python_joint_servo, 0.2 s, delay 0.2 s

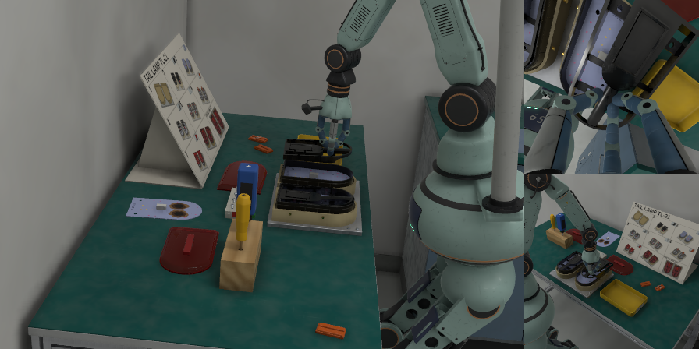R joints 24 11 136 8 25 59, 289 -138 119, 2 -1 -100, 0 -100 1, 11, tips 0 -23 149, 7 5 146, -6 6 146. Torso joints 275. Base. Camera 321 1789 871, 7 -91 -40, -99 -10 6
arm.servo_j([0.426, 0.191, 2.373, 0.140, 0.431, 1.022])
arm.gripper.move(0.011)
arm.move_thumb(0.000, -0.023, 0.149)
arm.move_index(0.007, 0.005, 0.146)
arm.move_middle(-0.006, 0.006, 0.146)
torso.move(0.275)
base.move(0.000, 0.000, 0.000)

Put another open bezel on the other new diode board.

arm.servo_j([0.343, 0.225, 2.434, 0.164, 0.336, 1.075])
arm.gripper.move(0.000)
arm.move_thumb(0.000, -0.005, 0.141)
arm.move_index(0.002, -0.006, 0.140)
arm.move_middle(-0.001, -0.006, 0.141)
